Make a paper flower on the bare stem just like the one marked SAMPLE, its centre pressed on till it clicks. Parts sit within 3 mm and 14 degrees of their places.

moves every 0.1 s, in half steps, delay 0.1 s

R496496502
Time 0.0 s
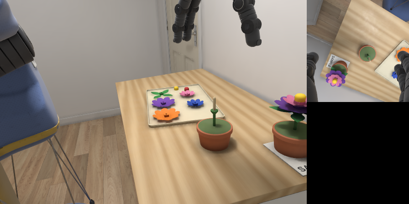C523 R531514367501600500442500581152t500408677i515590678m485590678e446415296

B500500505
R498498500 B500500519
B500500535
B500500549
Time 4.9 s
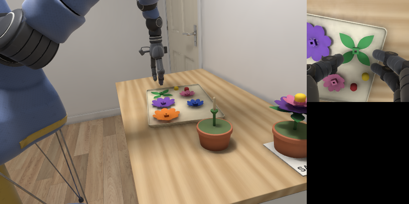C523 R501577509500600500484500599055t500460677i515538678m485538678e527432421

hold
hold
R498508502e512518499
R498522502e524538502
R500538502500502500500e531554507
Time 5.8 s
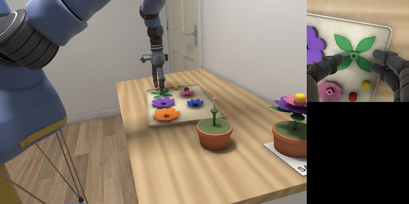C523 R502589510499600499486501599056t500460677i515538678m485538678e533443425

R496520500
R498508500
hold
hold
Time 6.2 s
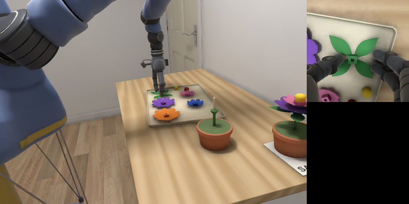C523 R502593510500600499486500599055t500460677i515538678m485538678e534445426

Rt500504500i500496500m500496500
Rt500505500i500495500m500495500
Rt500505500i500495500
Rt500505500i500495500m500495500
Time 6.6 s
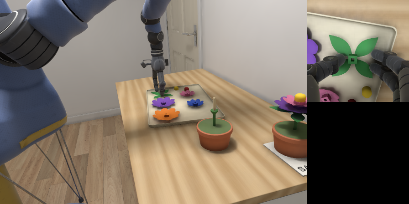C523 R502593510500600500486500599048t500464677i515534678m485535678e534445426

Rt500505500i500495500m500495500
Rt500505500i500495500
Rt500505500i500495500m500495500
Rt500505500i500495500m500496500
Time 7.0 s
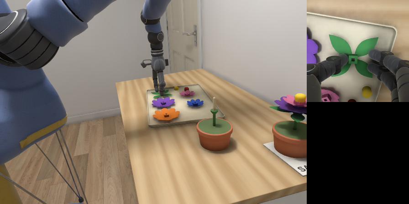C523 R502593510500600500486500599038t500470677i515530678m485530678e534445426

Rt500501500i500499500m500496500
Rt500503499i500498500m500499500
Rt500506498i500496499m500497499
Rt500509497i500494498m500495498
Rm500494498
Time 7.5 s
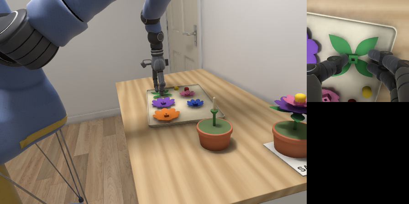C523 R502593510500600500486500599036t500471677i515529678m485530678e534445426

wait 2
R496486500
R498470498
R501454494
R503446486
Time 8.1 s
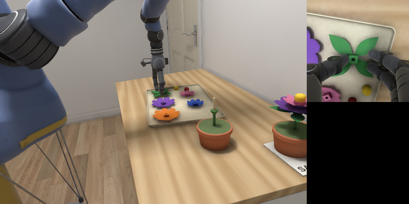C523 R502589510500600500486500599036t500471677i515529678m485530678e533442423

R509450467
R520454448500500500500
R527454430502498500500
R533452419e502510380
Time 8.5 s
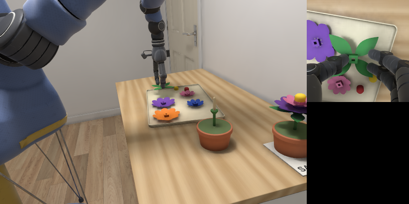C523 R506579501500600501486499599036t500471677i515529678m485530678e532439405

R535450413e499518375
R533450413498498500500
R533450413
R535448413498498500500
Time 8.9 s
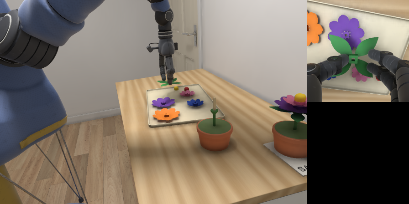C523 R514568482499600502484498599036t500471677i515529678m485530678e530443377

R535450415500498500500
R533452417e487552392
R530458423498498498500e487554410
R530462429e486550424
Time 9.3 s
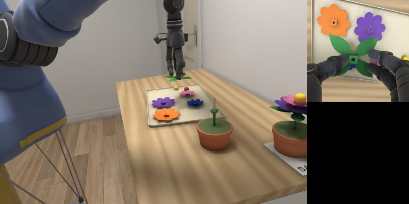C523 R522558463499600504483496598036t500471677i515529678m485530678e527455352

R527466434e485544434
R522474446496498500500e481518450
R517480455e476492463
R516480457e470480463
